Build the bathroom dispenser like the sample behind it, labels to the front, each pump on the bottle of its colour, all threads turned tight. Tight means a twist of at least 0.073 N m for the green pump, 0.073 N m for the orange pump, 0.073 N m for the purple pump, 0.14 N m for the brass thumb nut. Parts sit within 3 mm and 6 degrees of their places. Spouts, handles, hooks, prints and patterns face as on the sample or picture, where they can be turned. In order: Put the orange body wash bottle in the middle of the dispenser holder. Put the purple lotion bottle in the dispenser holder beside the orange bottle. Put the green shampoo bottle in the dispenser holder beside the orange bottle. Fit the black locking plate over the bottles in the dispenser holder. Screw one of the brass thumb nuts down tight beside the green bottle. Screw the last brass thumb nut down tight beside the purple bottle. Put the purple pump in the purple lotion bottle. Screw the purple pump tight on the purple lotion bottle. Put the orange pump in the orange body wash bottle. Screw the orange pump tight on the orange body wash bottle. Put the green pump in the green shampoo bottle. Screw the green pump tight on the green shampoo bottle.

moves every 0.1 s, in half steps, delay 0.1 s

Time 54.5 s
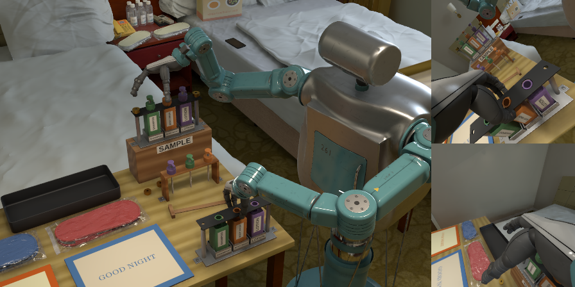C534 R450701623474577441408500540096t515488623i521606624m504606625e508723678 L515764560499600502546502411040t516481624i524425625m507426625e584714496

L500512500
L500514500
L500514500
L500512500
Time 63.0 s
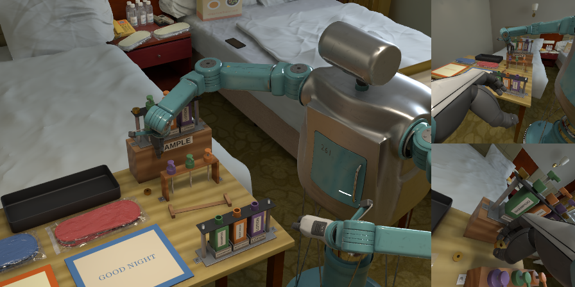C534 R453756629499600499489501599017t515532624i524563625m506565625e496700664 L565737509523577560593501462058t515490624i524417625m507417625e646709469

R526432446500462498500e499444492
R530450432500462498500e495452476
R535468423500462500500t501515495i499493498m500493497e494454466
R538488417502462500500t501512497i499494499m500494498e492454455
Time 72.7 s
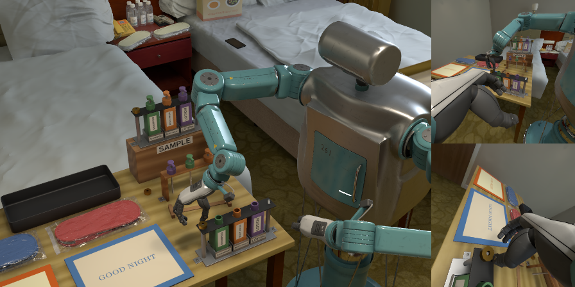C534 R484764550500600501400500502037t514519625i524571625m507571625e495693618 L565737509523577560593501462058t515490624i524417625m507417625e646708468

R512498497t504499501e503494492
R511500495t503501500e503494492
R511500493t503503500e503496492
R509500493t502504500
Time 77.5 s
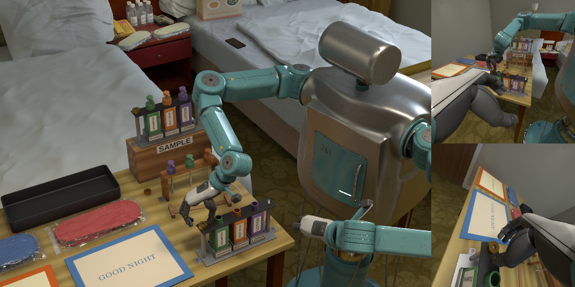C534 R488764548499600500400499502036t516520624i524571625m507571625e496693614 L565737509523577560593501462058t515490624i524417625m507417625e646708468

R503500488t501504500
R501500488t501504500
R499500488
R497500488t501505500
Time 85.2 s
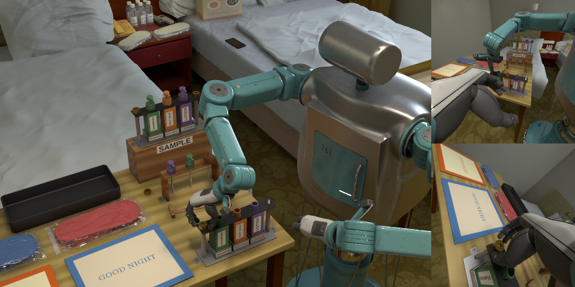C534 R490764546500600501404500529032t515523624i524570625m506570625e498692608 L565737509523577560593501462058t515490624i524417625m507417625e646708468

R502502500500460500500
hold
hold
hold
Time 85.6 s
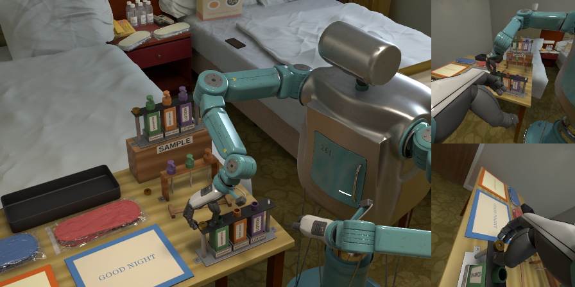C534 R490765546500600501400500502033t515523624i524570625m506571625e497691611 L565737509523577560593501462058t515490624i524417625m507417625e646708468

hold
Rt500504500i500495500m500495500
R500502500t500510500i500490500m500490500
Rt500502500i500498500m500499500
R500500500t501510498i499495499m500496499
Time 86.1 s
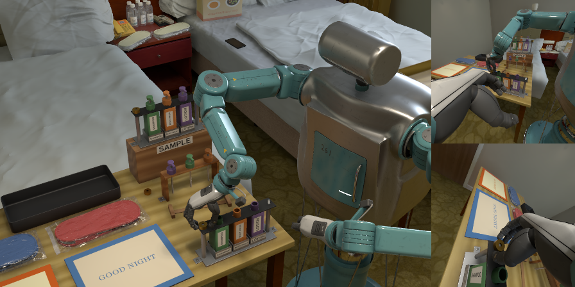C534 R490765546500600500400500503021t515528624i524565626m506565625e497691611 L565737509523577560593501462058t515490624i524417625m507417625e646708468

Rt502517495i498492497m500494497
R500498500t502522492i498489496m500490496
Rt502520493m500493497
Rt501514496i499491498m500495499
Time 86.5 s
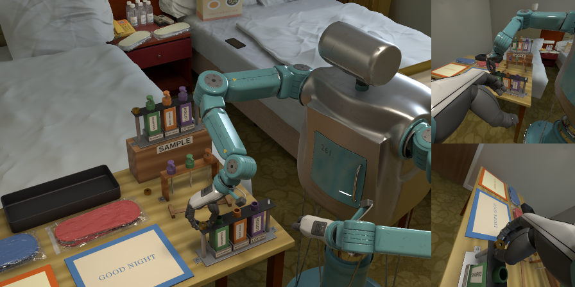C534 R490765546500600501400500503017t515531623i524564625m506563624e497691611 L565737509523577560593501462058t515490624i524417625m507417625e646708468

R498498500500504500500t501514496i499490498
R498498500500510500500t501513496i499491498
R500498500500526500500t501514496
R500500500500542500500
R500500500500554500500
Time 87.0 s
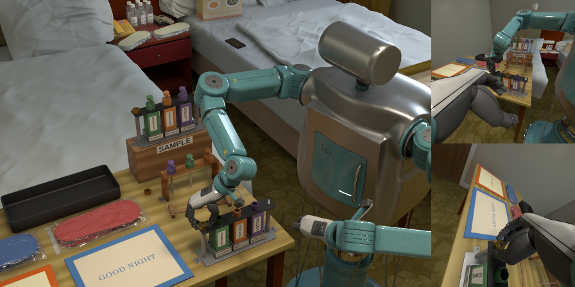C534 R490765546500600500401500515017t514531624i524564625m506562624e498692608 L565737509523577560593501462058t515490624i524417625m507417625e646708468

R500498500500558500500e519510461
R500498500500558500500t506515496
R500498500500552500500
R500500500500544500500t509517495i498492497m499494497
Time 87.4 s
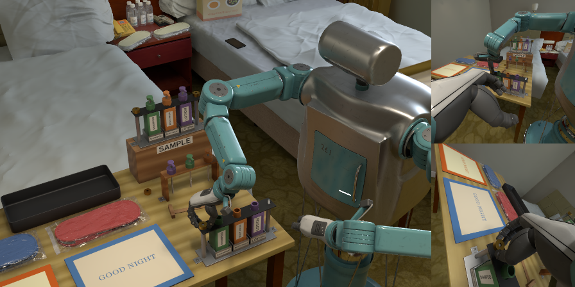C534 R490765546500600500415500553016t510531623i524563625m506563624e502695600 L565737509523577560593501462058t515490624i524417625m507417625e646708469

R500500500500534500500t510519494i498491497m499493497
R498498498500518500500t511521492i498489496m500493497
hold
R498498500500502502500t512520493i497488496m500495498
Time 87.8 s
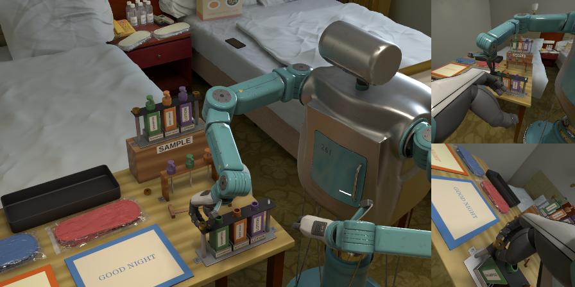C534 R491765546501600500427500568014t509532623i525563625m506560623e503697598 L565737509523577560593501462058t515490624i524417625m507417625e646708469

Rt513520493
hold
hold
Rt507511497i498494498m500497499
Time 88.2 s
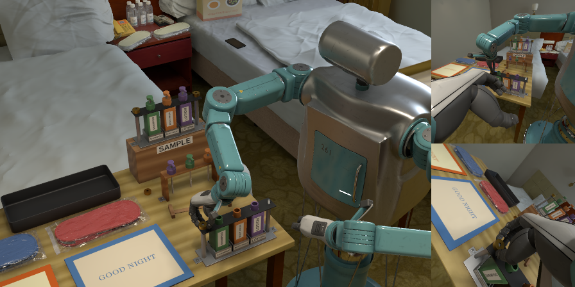C534 R491765546500600501427500569014t509532623i525563625m506560623e503697598 L565737509523577560593501462058t515490624i524417625m507417625e646708469

Rt499500500i500499500m501500500
Rt500499500i500501500m500501500
R498498498t501499500i500502500m500502500
Rt502499500i500503500m500503500
Rt502498500i500503500m500503500
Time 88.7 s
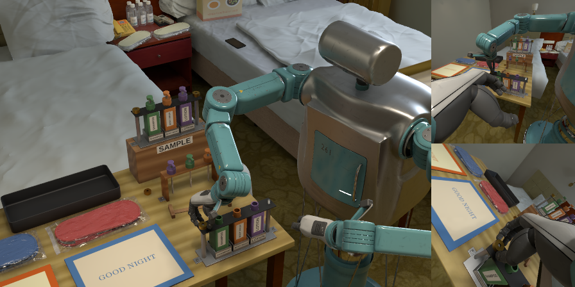C534 R490764546500600500428500569019t508530623i525565625m506563624e503697598 L565737509523577560593501462058t515490624i524417625m507417625e646708469

Rt504493500i500505500m500508500
Rt506492501i499504500m500508501
Rt506494501i499503500m500505501
R500498500t503498501i499502500m500502501
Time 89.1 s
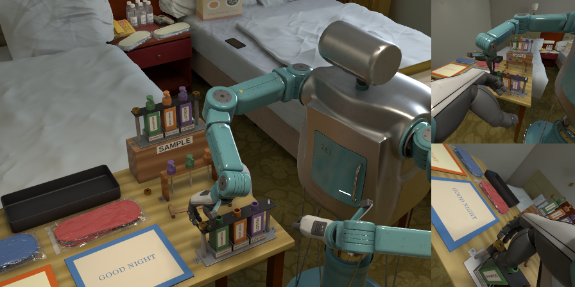C534 R490764546500600500428500569032t513523624i525570625m506570624e503697597 L565737509523577560593501462058t515490624i524417625m507417625e646708469

R500492500
R500482500
R500470502
R490466515500498498500e492466515
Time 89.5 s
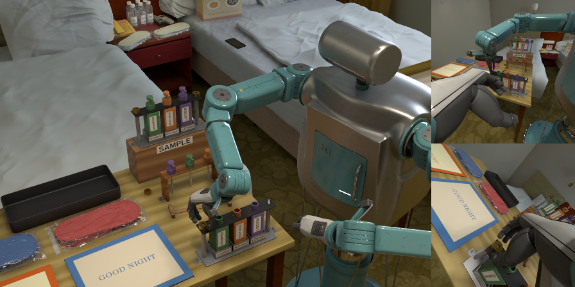C534 R490762546500600500427500569034t515522625i524571625m506571625e503696598 L565737509523577560593501462058t515490624i524417625m507417625e646708469

R472466538502498496500e484450534
R455478562505498495500
R443498577507498493500
R436514586507496493500
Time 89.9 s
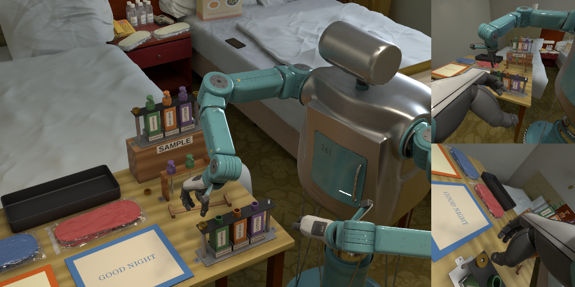C534 R484756555502600502426500568034t515522625i524571625m506571625e500688604 L565737509523577560593501462058t515490624i524417625m507417625e646708469

R434522589507496495500e471504578
R436524588507496495500e478500571
R436526586507496495500
R436526586505496495500
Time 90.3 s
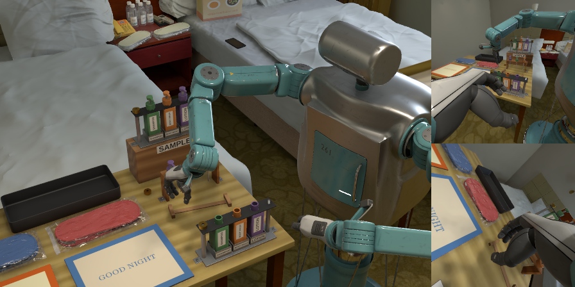C534 R469761576507599508424500565034t515522625i524571625m506571625e494689624 L565737509523577560593501462058t515490624i524417625m507417625e646708469

R436526588505496495500
R436526588507496495500
R438524586507496495500
R438526586507496495500
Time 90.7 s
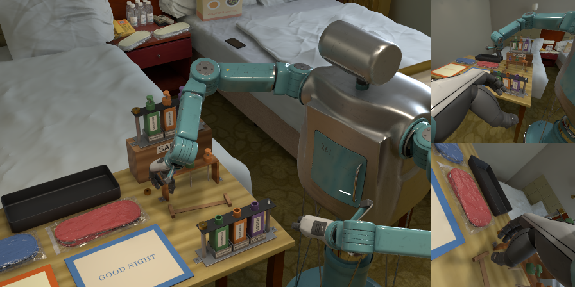C534 R456767595511599513422500563034t515522625i524571625m506571625e492692637 L565737509523577560593501462058t515490624i524417625m507417625e646708469

R436526586507496495500
R440534586507496495500
R444542583505496495500
R453552574505498495500e500522518
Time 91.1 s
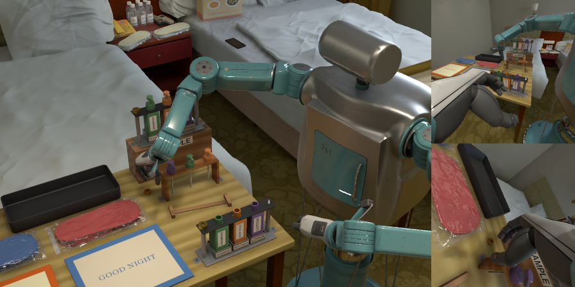C534 R446773611514597518421500561034t515522625i524571625m506571625e492695644 L565737509523577560593501462058t515490624i524417625m507417625e646708469

R465560561506498497500
R481556541506498497500
R493544523
R499528510502498500500
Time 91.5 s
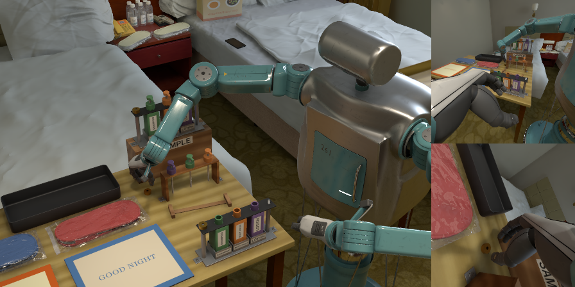C534 R439784622517596522420501560034t515522625i524571625m506571625e492701647 L565737509523577560593501462058t515490624i524417625m507417625e646708468

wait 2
R500500498
hold
R500500500
hold
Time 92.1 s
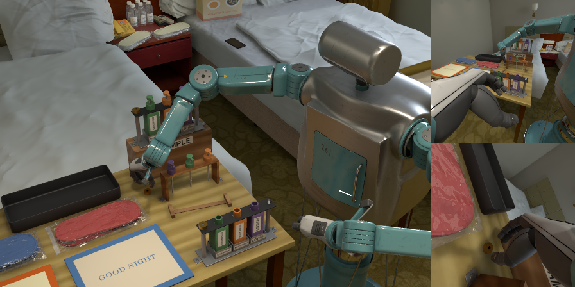C534 R439786623517596522420500559034t515522625i524571625m506571625e492703646 L565737509523577560593501462058t515490624i524417625m507417625e646708469

hold
R500512500t500497500i500503500m500503500
R502524500
R502532498t500498500
R500532498
R500528500498500500500
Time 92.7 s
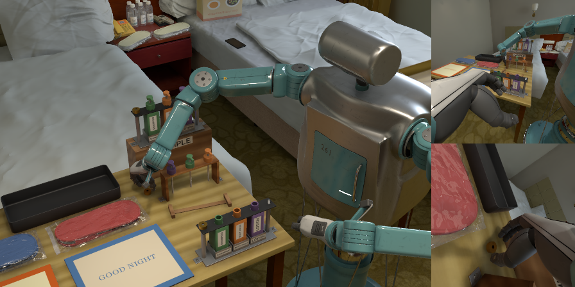C534 R440790623517596523420500559039t515520625i524574625m506574625e492705645 L565737509523577560593501462058t515490624i524417625m507417625e646708469

R500522500
hold
hold
R500500500
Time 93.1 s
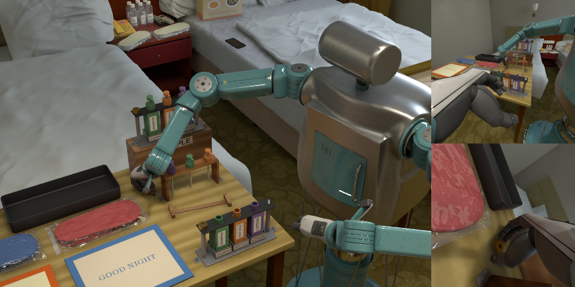C534 R440795623517596522420500559039t515520625i524574625m506574625e492708644 L565737509523577560593501462058t515490624i524417625m507417625e646708469

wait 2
Rt500507500i500495500m500495500
Rt500512500i500489500m500489500
Ri500489500m500489500
Rt501506499i500498500m500498500
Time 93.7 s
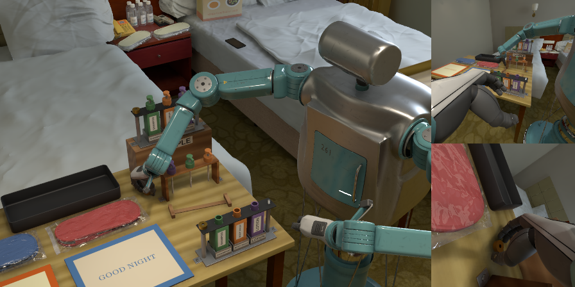C534 R440795623517596522420500559025t515528625i524567625m506567625e492708644 L565737509523577560593501462058t515490624i524417625m507417625e646708469

Rt501512496i499496498m500496498
Rt502519493i499492497m500493496
Rt502518494i498490497m500491496
Ri498489497
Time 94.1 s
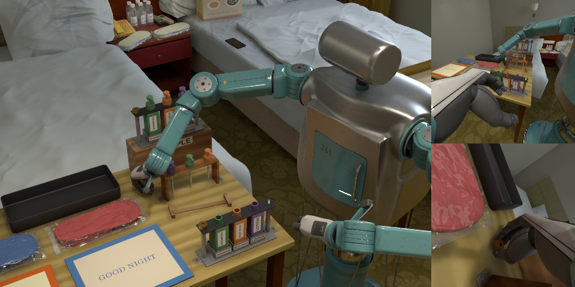C534 R440795623517596522420500559018t515533623i524566625m506565624e492708644 L565737509523577560593501462058t515490624i524417625m507417625e646708469

hold
hold
R500482500
R500464498500498500500
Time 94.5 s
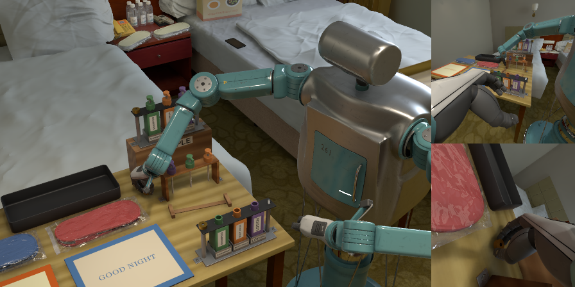C534 R440795623517596522420500559017t515533623i523565625m506564624e492708644 L565737509523577560593501462058t515490624i524417625m507417625e646708469

R503444494500488500500
R507434489500476500500
R510424485500466500500
R512420482500462500500
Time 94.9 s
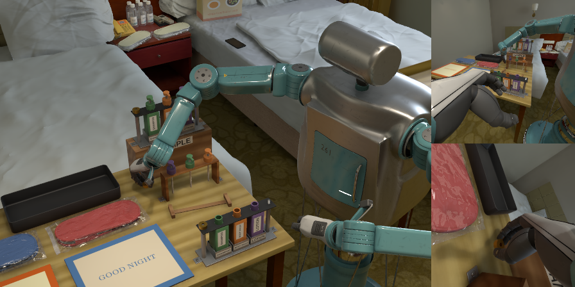C534 R440785622514596523415500552017t515532623i523565625m506564624e492702649 L565737509523577560593501462058t515490624i524417625m507417625e646708469

R514420480500460500500e509458543
R516420480502460498500e513458543
R521424473502460498500e512466535
R530430466500460500500e512474531
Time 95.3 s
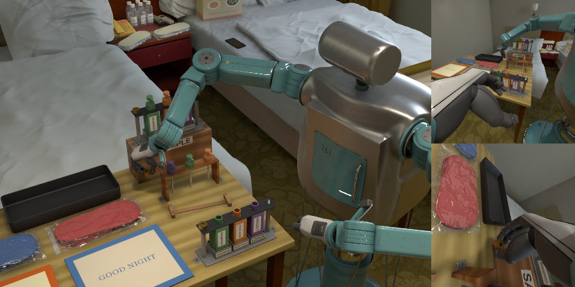C534 R443766617507596527403500523017t515532623i523565625m506564624e495691661 L565737509523577560593501462058t515490624i524417625m507417625e646708469

R541442459500460500500e512478529
R549452454500462498500e508482519
R556464449500462498500e505486509
R560476448500460500500e502490504
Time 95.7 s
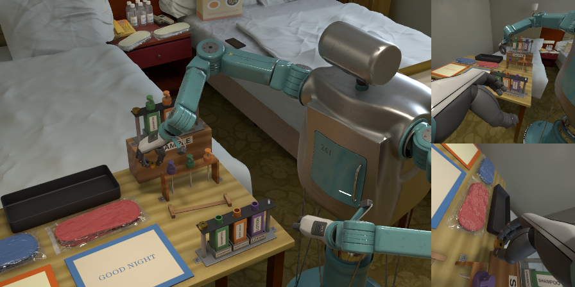C534 R452755608499596527400500495017t515532623i523565625m506564624e497688665 L565737509524577560593501462058t515490624i524417625m507417625e646708468

R564488446500460500500e500492498
R564494446500460498500e501494492
R566498446500460498500t501516495e497496490
R566498446500462500500e496492482
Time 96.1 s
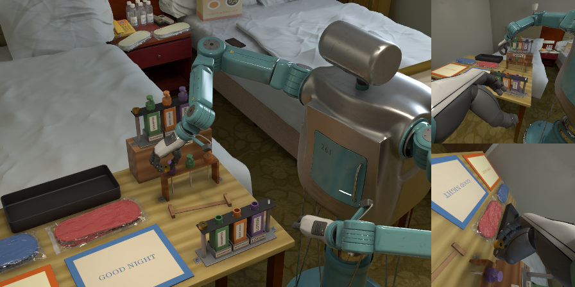C534 R464752597491596526406501466017t515532623i523565625m506564624e497686664 L565737509524577560593501462058t515490624i524417625m507417625e646708469

R566498446498462500500e496490480
R564498446498460498500
R564500446500460498500
R566500446500460498500
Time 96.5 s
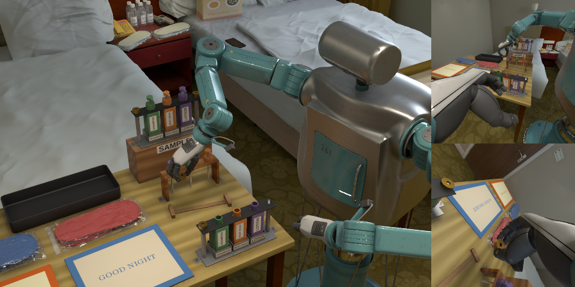C534 R478752585484596522419500441017t515532624i523565625m506564624e496685659 L565737509524577560593501462058t515490624i524417625m507417625e646708468

R566500446500460500500
R564498448500460500500e495488462
R564498448500460500500
R566498446500460498500
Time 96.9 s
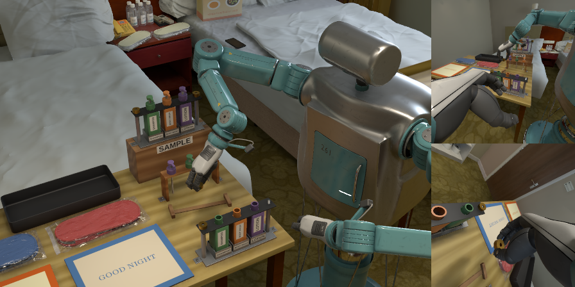C534 R491751574478596517439500420017t515532624i523565625m506564624e494683651 L565737509523577560593501462058t515490624i524417625m507417625e646708469

R566500446500460498500
R564498448498460498500e499490458
R564498448498460500500
R564498448500460500500
